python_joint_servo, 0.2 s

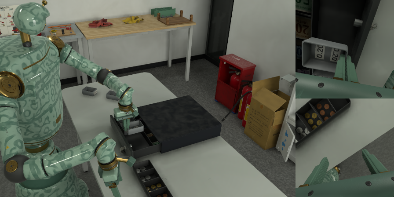R joints 45 48 -29 92 92 -114 49, 539 -382 887, 21 3 -98, 16 -99 0, 80. L joints 62 11 -63 85 98 -128 47, 488 43 846, -1 1 -100, -86 -51 1, 2. Torso joints 309. Base. Camera 734 -1100 1713, -10 85 -51, 99 12 0
right.servo_j([0.790, 0.846, -0.498, 1.606, 1.614, -1.990, 0.849])
right.gripper.move(0.080)
left.servo_j([1.074, 0.200, -1.098, 1.477, 1.713, -2.242, 0.818])
left.gripper.move(0.002)
torso.move(0.309)
base.move(0.000, 0.000, 0.000)

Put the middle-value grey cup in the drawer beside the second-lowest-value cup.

left.servo_j([1.047, 0.197, -1.095, 1.461, 1.663, -2.208, 0.779])
left.gripper.move(0.000)
